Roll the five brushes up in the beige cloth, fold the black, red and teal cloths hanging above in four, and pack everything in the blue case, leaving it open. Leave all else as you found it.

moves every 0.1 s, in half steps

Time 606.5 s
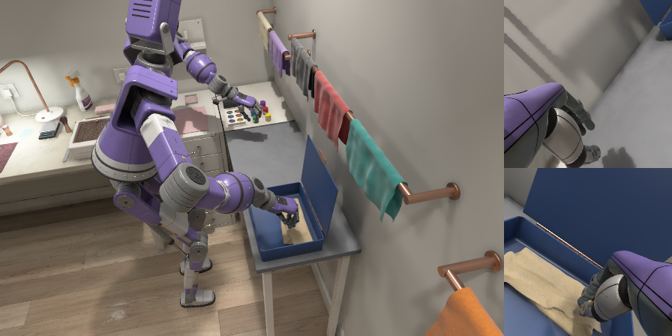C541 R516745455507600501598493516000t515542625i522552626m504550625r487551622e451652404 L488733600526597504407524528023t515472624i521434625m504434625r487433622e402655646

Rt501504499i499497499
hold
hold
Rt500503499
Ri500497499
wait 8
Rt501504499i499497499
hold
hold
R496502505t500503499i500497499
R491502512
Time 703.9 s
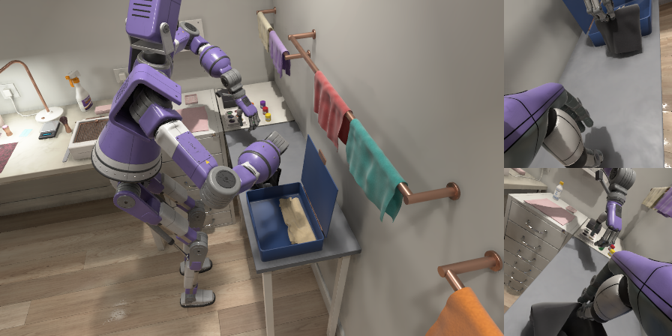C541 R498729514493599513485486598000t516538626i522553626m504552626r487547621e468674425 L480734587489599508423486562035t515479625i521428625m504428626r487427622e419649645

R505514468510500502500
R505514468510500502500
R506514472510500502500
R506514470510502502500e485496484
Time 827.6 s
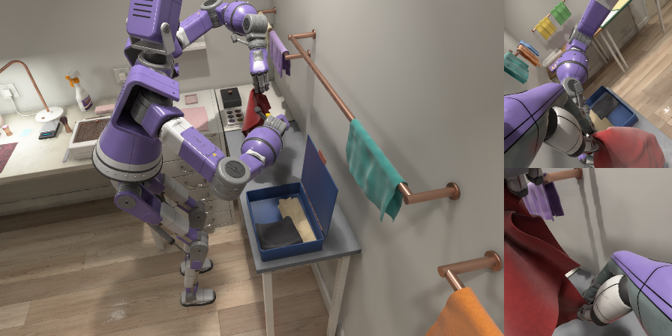C541 R505705539455570555577499564000t515537625i521550625m504548626r488547622e475669429 L497664541508600500496501600000t515463626i522450626m504451626r488453622e456621626

R502500490492498493500 L501514520499470502500
R502500490491498495500 L501514520499470502500e474490518
R502502490491498495500 L501514520499470502500
R502500490492498493500 L501514520500470500500
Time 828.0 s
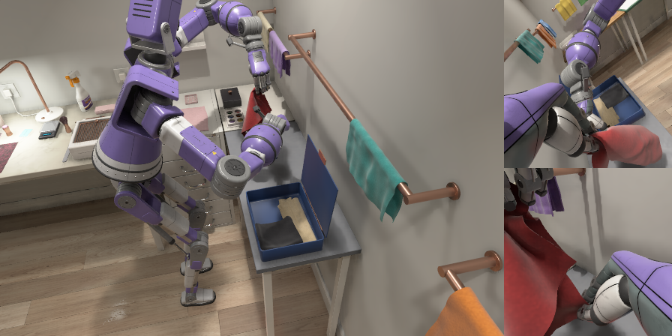C541 R505705537457574551576500564000t515537625i521550625m504548626r488547622e476667428 L498666545506600501477501597000t515463626i522450626m504451626r488453622e451620630

R502502490492498493500 L501516520500470500500
R502500490492498493500 L501516520499470502500
R502500488490498492500 L503516520499470502500
R504500489490500492500 L504518518499472502500
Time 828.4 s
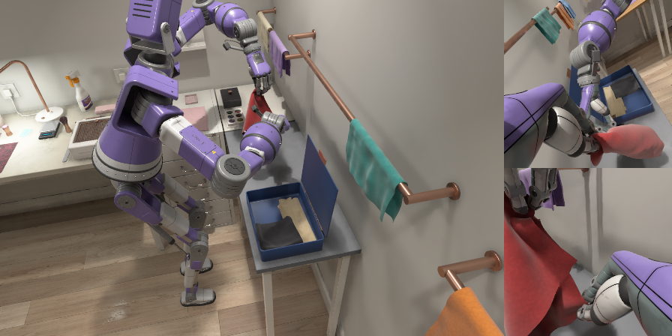C541 R506705534461580545576500566000t515537625i521550625m504548626r488547622e476666427 L498670550505600502454501589000t515463626i522450626m504451626r488453622e447620633

R506500489491502490500 L504520518500472500500
R503502491491504490500 L506522519498472499500
R503502491489504490500 L507522517498472499500
R505500491489504490500 L508524518498474499500
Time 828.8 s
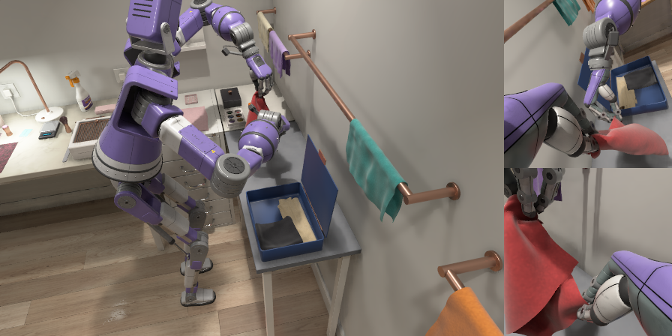C541 R507706532468586540577499564000t515537625i521550625m504548626r488547622e476665427 L499675553505600501438502578000t515463626i522450626m504451626r488453622e444621635

R506500489489504490500 L508526518496474499500e489504507
R506500489489506490500 L508526518496472499500
R505502491491506490500 L507524517496474499500
R506502489489506490500 L507526517498474499500
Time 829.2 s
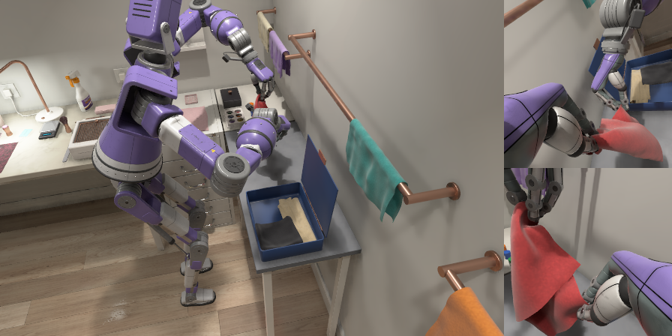C541 R508706529476591535580498561000t515537625i521550625m504548626r488547622e476664426 L501680557505600500424504565000t515463626i522450626m504451626r488453622e442623637

R506502489489506490500 L508526518498474499500
R506500489489506490500 L508524518496474499500
R506500489490506488500 L508526520496472499500
R505500491491506488500 L508524520496472499500
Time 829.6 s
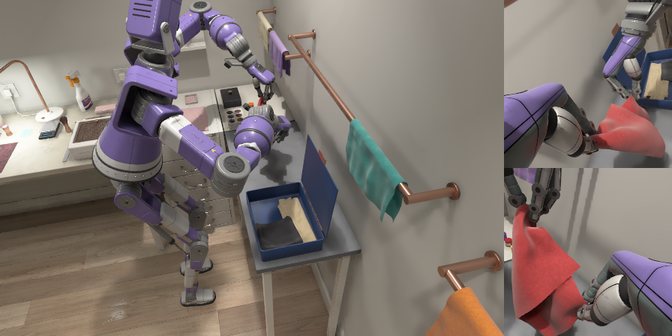C541 R510706527485595529582496557000t515537625i521550625m504548626r488547622e476663426 L503685561506600498413506549000t515463626i522450626m504451626r488453622e441626638

R505502491491506490500 L508526518498474499500
R507502492489506490500 L507524515499476497500
R507500492489508490500 L508526513499478497500
R509500493491510488500 L510526514498478495500
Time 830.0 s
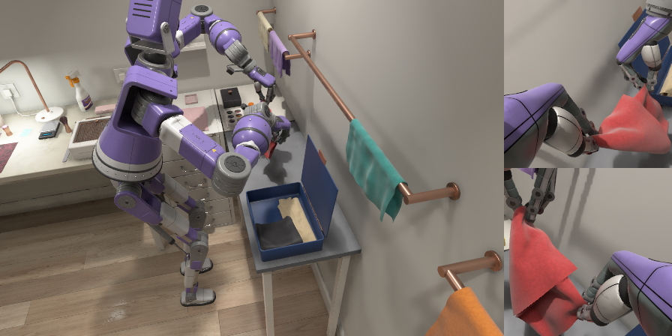C541 R512707525493597522584494553000t515537625i521550625m504548626r488547622e476664427 L505690564508600498406508534000t515463626i522450626m504451626r488453622e441630638

R511500493493512489500 L510528512498480495500
R510500495493512489500 L511528510498482493500e508512496
R510500495493512489500e509502510 L509528510500484494500e506514496
R510500495491512488500 L509526510500484494500
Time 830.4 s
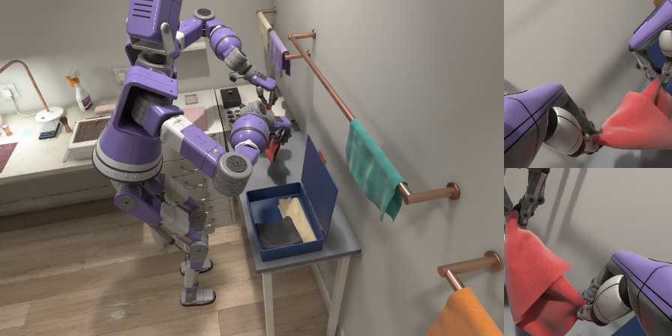C541 R514707524502598518588490546000t515537625i521550625m504548626r488547622e477665428 L507696566512599498403512522000t515463626i522450626m504451626r488453622e442634638

R512498496491514488500 L509528510500484494500
R512500496493514489500 L511526510500484494500
R512502496493514489500 L511528510498484493500
R510500495493512489500 L512528509498484493500
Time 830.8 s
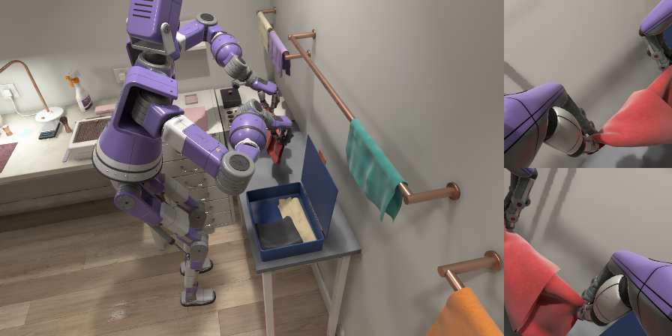C541 R517707523511599512591485538000t515537625i521550625m504548626r488547622e479666431 L509701568517599499402517511000t515463626i522450626m504451626r488453622e443638637

R510500497493512489500 L509526510500484494500
R510500495493512489500 L508524507499486496500
R508500496495510490500 L506520506499488496500
R505500498496506494500 L504514506499490496500
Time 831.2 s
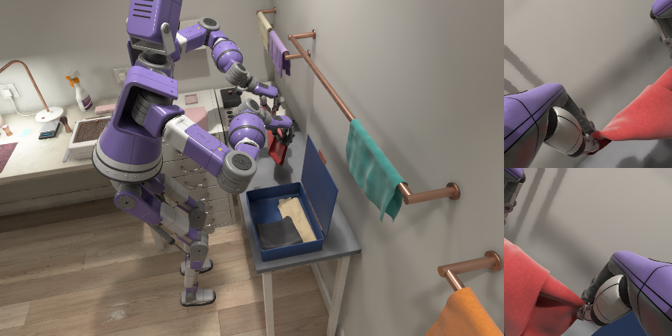C541 R519707522519598508593480532000t515537625i521550625m504548626r488547622e480668434 L511706569520598500402520501000t515463626i522450626m504451626r488453622e445643636

R503500499497504497500 L503508503
R503500499
L502502501
hold
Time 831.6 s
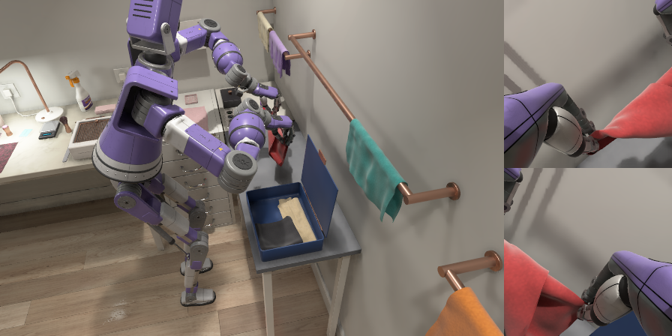C541 R519707521520598506593479531000t515537625i521550625m504548626r488547622e480669435 L511707570521598500402521499000t515463626i522450626m504451626r488453622e445644636

R500500500
hold
hold
R500498500 L497500501
R500494500498498499500 L496498499499500502500
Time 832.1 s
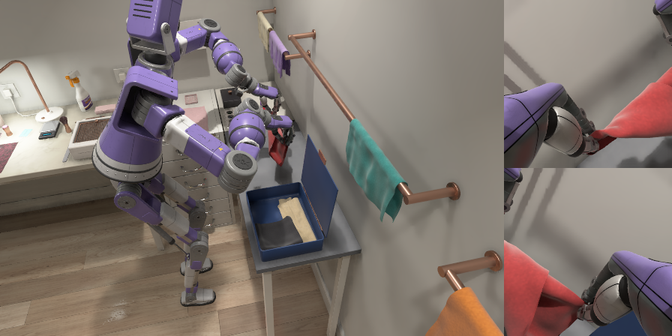C541 R519707521520598506593479531000t515537625i521550625m504548626r488547622e480669435 L511707570521598500402521500000t515463626i522450626m504451626r488453622e445644636

R497488501494494498500 L494496498497500501500
R496484501490490498500 L492494497495500502500
R495482502487488500500 L489494496495500502500
R495478502488488498500 L489494494495500502500
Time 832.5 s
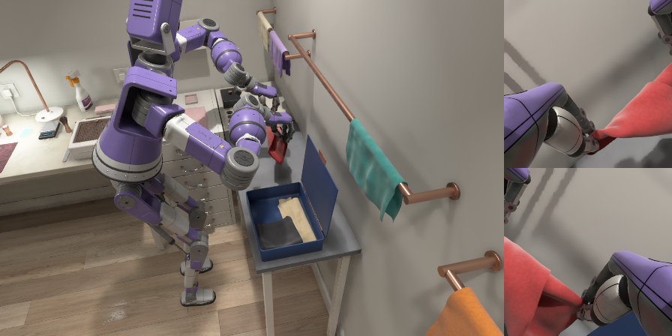C541 R519703522520598501590481539000t515537625i521550625m504548626r488547622e482666435 L509706569519598497402519499000t515463626i522450626m504451626r488453622e444644636

R495476502486486497500 L488494493495502502500e495490502
R496474501485486499500 L488492493494502504500
R495474502485486499500 L488492493492502504500
R495476502485486499500 L488492493492500504500
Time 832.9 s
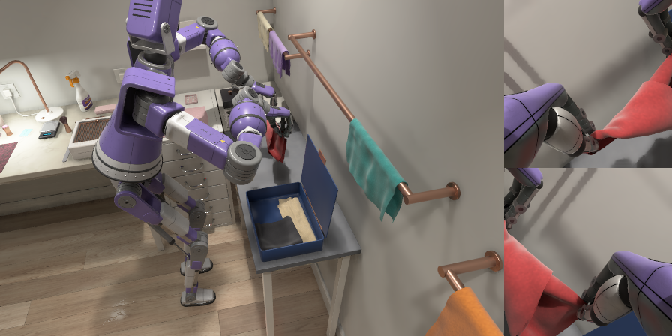C541 R518698522522597493586484549000t515537625i521550625m504548626r488547622e484662437 L507704567517598493401517499000t515463626i522450626m504451626r488453622e443642637

R495476502485486499500 L486492493493500502500
R495476502486486497500 L488492493495500502500
R495474502486486497500 L488494493495502502500
R493474502484486496500e514472509 L488492493494502504500
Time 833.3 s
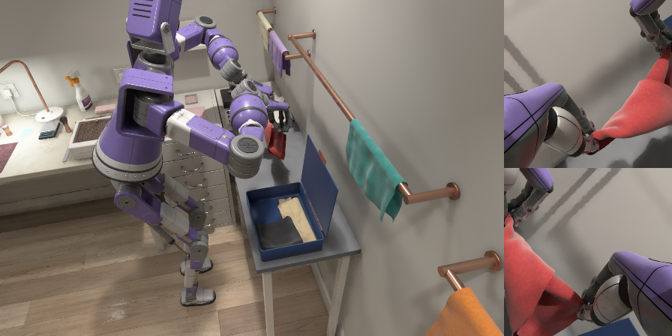C541 R517693522525596485580488559000t515537625i521550625m504548626r488547622e486658438 L504703566515598489401515499000t515463626i522450626m504451626r488453622e441642638

R493474502484486496500e514472509 L488494493494502504500
R495476502485484495500e510476508 L489494494495500502500
R495478502486484493500e508480507 L490494492495500502500
R493476502485482488500 L493494491495500502500
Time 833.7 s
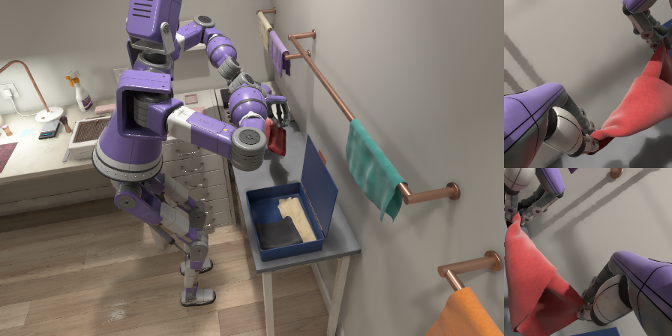C541 R516688522531592478572491568000t515537625i521550625m504548626r488547622e489653440 L502701564513598485401513499000t515463626i522450626m504451626r488453622e440641639

R492476504485482488500 L493496491493502502500
R492476504485482488500 L493496491493502502500
R495476502487482489500 L491498490495500502500
R494478500487482489500 L493498491495500502500
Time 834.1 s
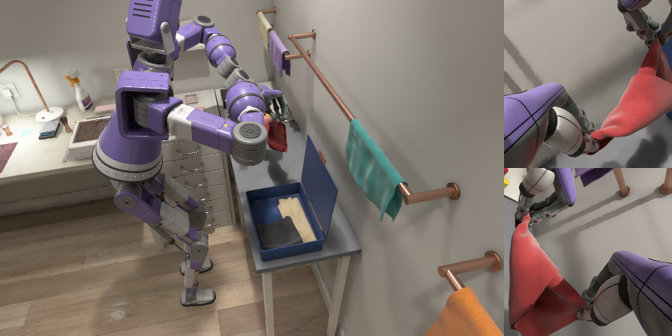C541 R515683522542587474562493578000t515537625i521550625m504548626r488547622e490649441 L500701562512597481401512499000t515463626i522450626m504451626r488453622e439641639

R494478500485482488500 L493498491495500502500
R493478502486482486500 L493496491495500502500
R495476502486482486500 L493496491495500502500
R495478502487484489500 L493496491495502502500
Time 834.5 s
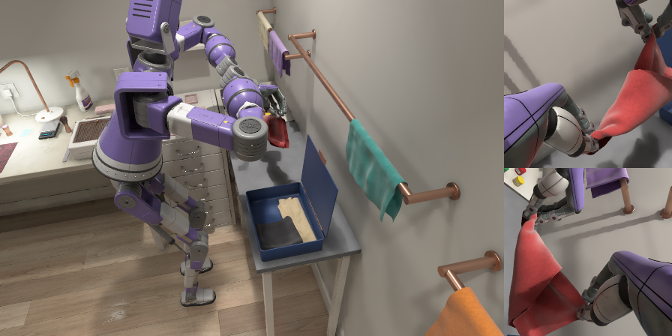C541 R514678522553580472551496586000t515537625i521550625m504548626r488547622e490646441 L499700560510597477401510499000t515463626i522450626m504451626r488453622e439641639

R496480501488486491500 L493496491495502502500
R494484500490486492500 L494496494
R496488501492490493500 L498498495497500501500
R497492501 L499500497
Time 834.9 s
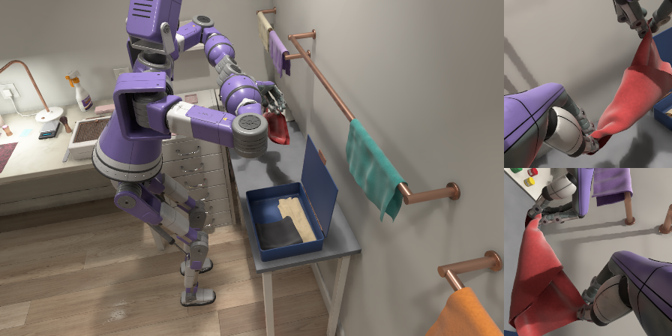C541 R513675523560575471544500590000t515537625i521550625m504548626r488547622e491643442 L498699559509596475400509499000t515463626i522450626m504451626r488453622e439641639

R500496500498498499500
hold
hold
R500500500
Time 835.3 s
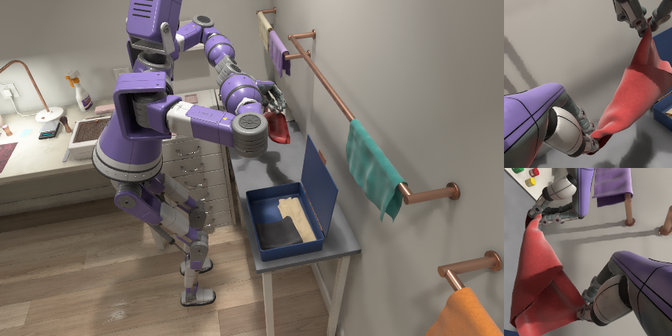C541 R513674523560575471543500590000t515537625i521550625m504548626r488547622e491643442 L497699559509596475400509499000t515463626i522450626m504451626r488453622e439641639

hold
hold
hold
Lt501487496i498507497m501504498
Lt501496498i499499500m500496500r499492501
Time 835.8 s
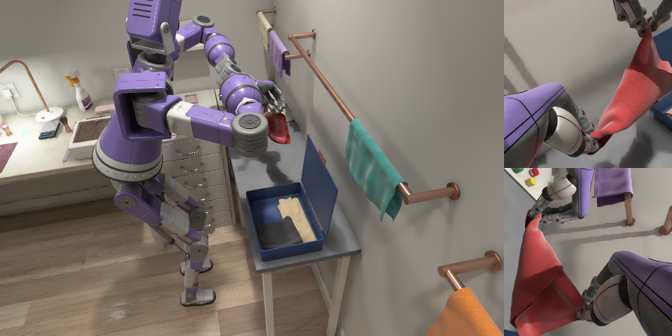C541 R513674523560575471543500590000t515537625i521550625m504548626r488547622e491643442 L497699559509596475400509499000t515463626i522450626m504451626r488453622e439641639

Lt500508499i500485501m500486500r499478502
Lt500515499i499484499m500475501r499477501
Lt500516499i499481499m500482499r501487499
Lt500509500i500489500r501494498
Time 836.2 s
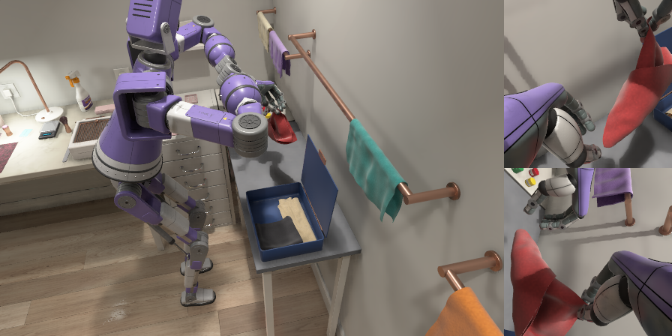C541 R513674523560575471543500590000t515537625i521550625m504548626r488547622e491643442 L497699559509596475400509499029t515475624i521433625m504429626r487430623e439641639

Li500495500r501497499
hold
hold
hold
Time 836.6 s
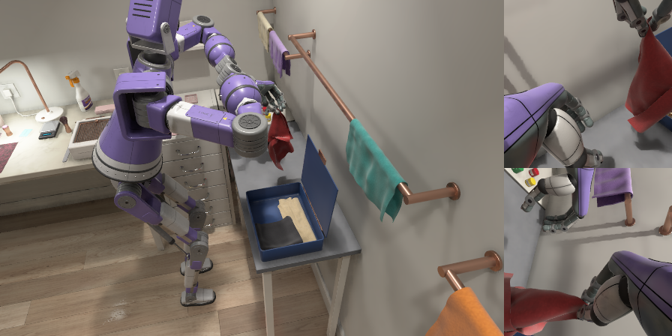C541 R513674523560575471543500590000t515537625i521550625m504548626r488547622e491643442 L497699559509596475400509499035t515479625i521428625m504428625r488427622e439641639

hold
hold
hold
hold
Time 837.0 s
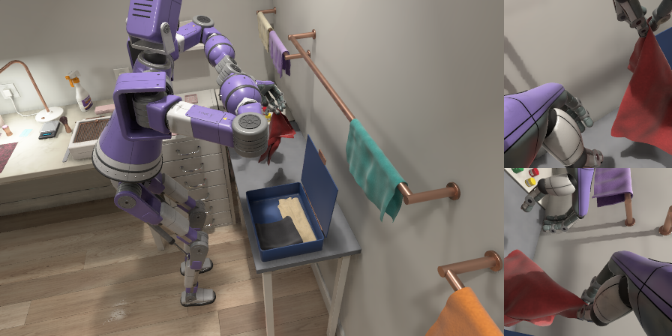C541 R513674523560575471543500590000t515537625i521550625m504548626r488547622e491643442 L497699559509596475400509499035t515479625i521428625m504428625r488427622e439641639

hold
R500500500499498497500 L499498504498502499500
R500500500499496496500 L497496508
R500500500499492496500 L495492513496504501500
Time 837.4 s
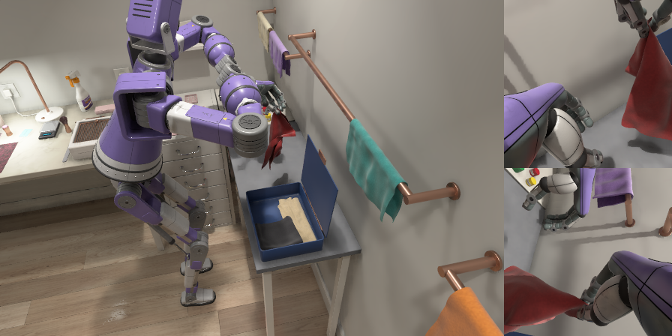C541 R513674523562574472542500591000t515537625i521550625m504548626r488547622e491643441 L497699559509596474400509500035t515479625i521428625m504428625r488427622e437641640

R502502501499488496500 L492488516494506500500
R502502501498484493500e490496480 L492486523494506500500
R502502501499482491500 L491486526493508502500
R502502501500482489500 L490488528491510501500
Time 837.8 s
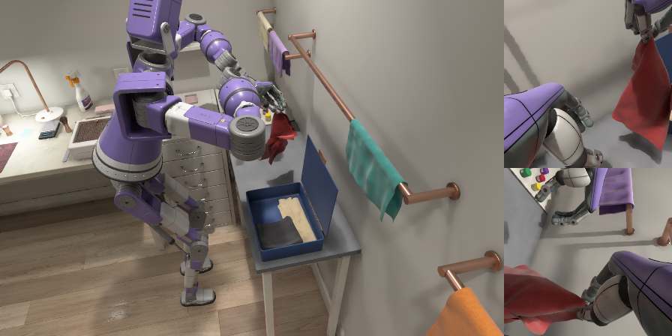C541 R514674523568570478533499595000t515537625i521550625m504548626r488547622e489642437 L496696563507595469400509504035t515479625i521428625m504428625r488427622e429639643

R502502501498480489500 L491492531491512501500
R502502501498480489500 L490498535491514501500
R502502501499482491500 L488500538493516502500
R503504499499482491500 L486504544491518501500
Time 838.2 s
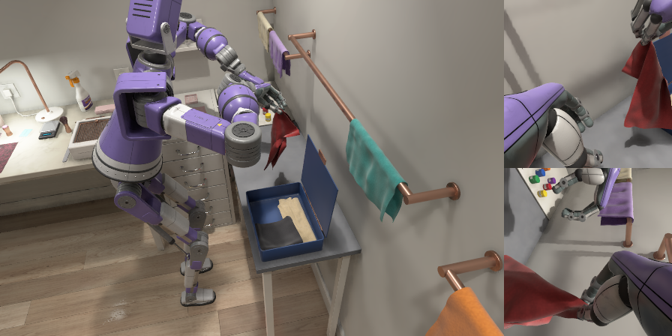C541 R515675524575565487519498598000t515537625i521550625m504548626r488547622e486644432 L493695570503593463401508513035t515479625i521428625m504428625r488427622e418638646

R503502499499482491500 L487506542491518501500
R502502501498480489500 L490508539493516502500
R502502501498480489500 L492506533493514502500
R503502499499480491500 L494504523496510501500
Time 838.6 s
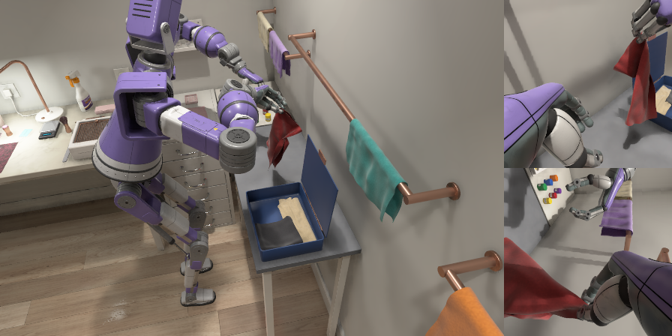C541 R515675524581559496506499600000t515537625i521550625m504548626r488547622e482644427 L491696578498591458403509524035t515479625i521428625m504428625r488427622e410638647

R503502499499482491500 L495502515498506499500
R504502499499484491500
R502502501498488493500
R503502499499492496500
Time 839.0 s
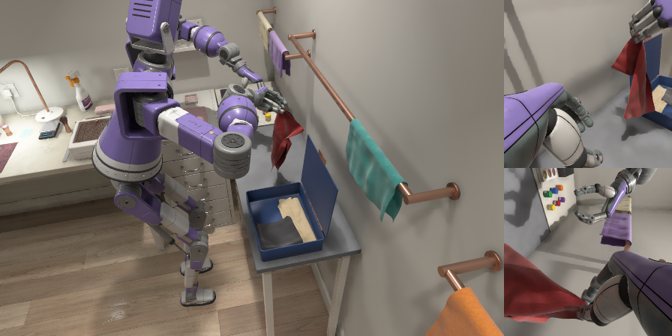C541 R516675524584554505495500600000t515537625i521550625m504548626r488547622e479645424 L490697580497590457404509526035t515479625i521428625m504428625r488427622e408639647

hold
R502500501500498500500
hold
R500500500
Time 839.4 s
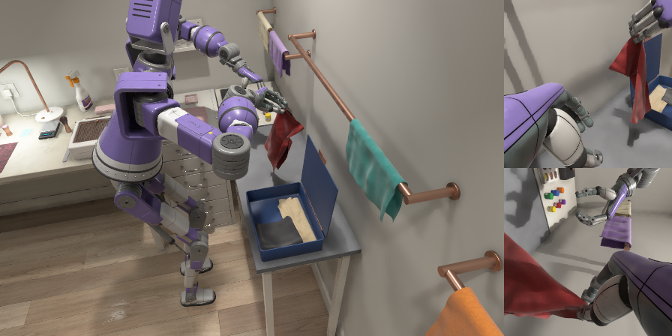C541 R516675524584553507492500600000t515537625i521550625m504548626r488547622e479644423 L490697580497590457404509526035t515479625i521428625m504428625r488427622e408639647

hold
hold
hold
hold
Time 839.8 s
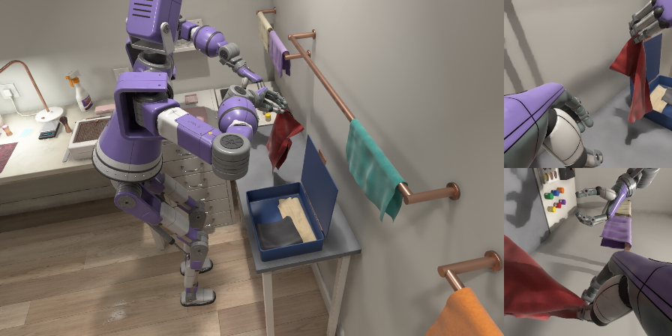C541 R516675524584553507492500600000t515537625i521550625m504548626r488547622e479645423 L490697580497590457404509526035t515479625i521428625m504428625r488427622e408639647

hold
hold
hold
hold
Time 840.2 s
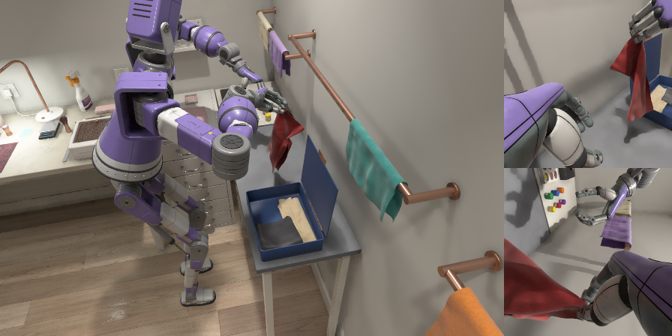C541 R516675524584553507492500600000t515537625i521550625m504548626r488547622e479645423 L490697580497590457404509526035t515479625i521428625m504428625r488427622e408639647

hold
hold
hold
hold
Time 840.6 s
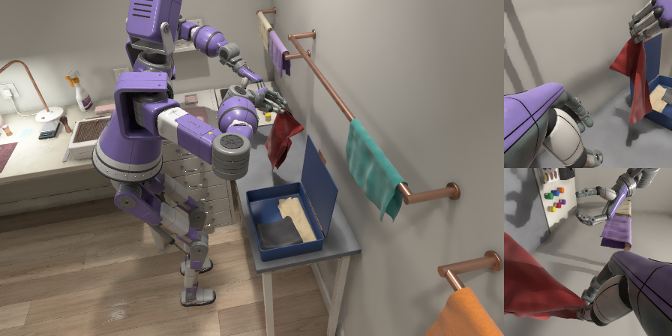C541 R516675524584553507492500600000t515537625i521550625m504548626r488547622e479645423 L490697580497590457404509526035t515479625i521428625m504428625r488427622e408639647

hold
hold
hold
hold
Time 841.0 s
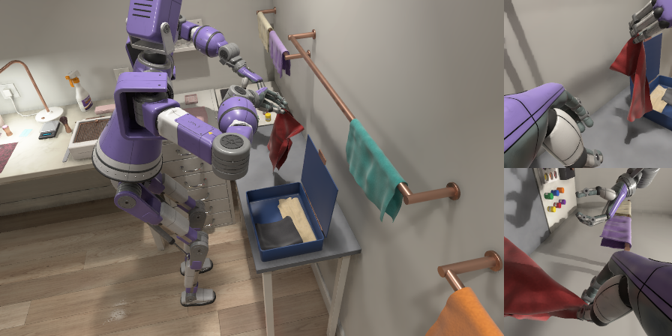C541 R516675524584553507492500600000t515537625i521550625m504548626r488547622e479645423 L490697580497590457404509526035t515479625i521428625m504428625r488427622e408639647

hold
hold
hold
hold
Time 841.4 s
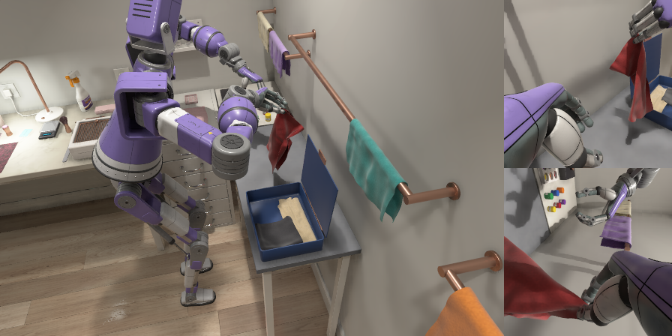C541 R516675524584553507492500600000t515537625i521550625m504548626r488547622e479645423 L490697580497590457404509526035t515479625i521428625m504428625r488427622e408639647

hold
hold
hold
hold
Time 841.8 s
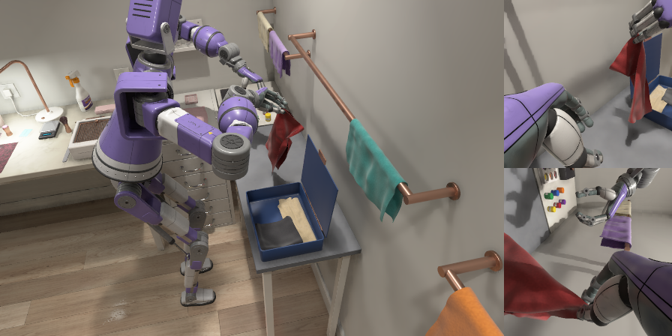C541 R516675524584553507492500600000t515537625i521550625m504548626r488547622e479645423 L490697580497590457404509526035t515479625i521428625m504428625r488427622e408639647

hold
hold
hold
hold
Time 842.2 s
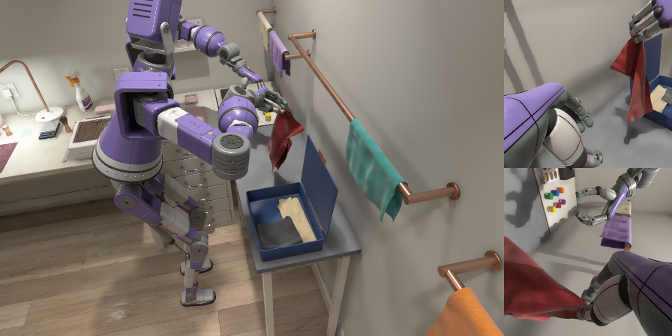C541 R516675524584553507492500600000t515537625i521550625m504548626r488547622e479645423 L490697580497590457404509526035t515479625i521428625m504428625r488427622e408639647

hold
hold
hold
hold
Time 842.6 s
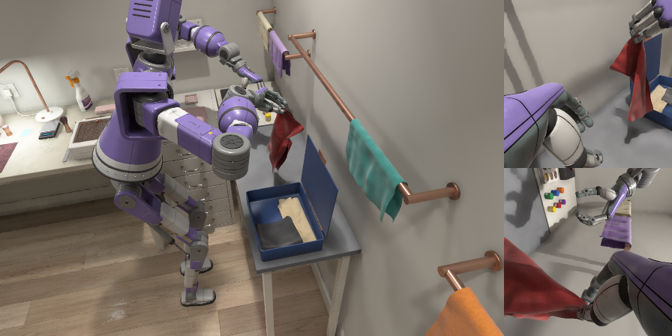C541 R516675524584553507492500600000t515537625i521550625m504548626r488547622e479645423 L490697580497590457404509526035t515479625i521428625m504428625r488427622e408639647

hold
hold
hold
hold
